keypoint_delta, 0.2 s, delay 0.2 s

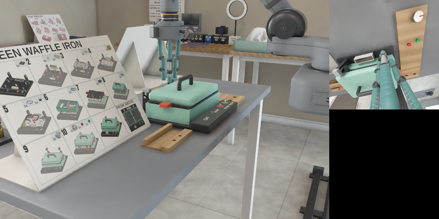R 17 254 1174, 0 100 0, -2 0 100, 32. Base. Camera 355, 0 31 95, 100 0 0

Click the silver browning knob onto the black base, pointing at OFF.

R499472505496499482504499518 B500500500
